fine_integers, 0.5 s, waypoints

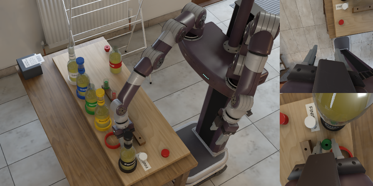R 570 64 67, 0 35 -94, 100 -2 0, 34. L 305 347 336, 19 -8 -98, -35 -94 1, 60. Base. Camera 986 795 1478, -35 -53 -77, -86 51 4
57043,6396,6652,-20462,-20119,-3618,3404,30500,34652,33571,30338,-5473,3105,6000,0,0,0

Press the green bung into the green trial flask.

56030,3520,17852,-23559,-16935,-4163,2421,30474,34658,33577,30351,-5477,3104,6000,1,-1,2
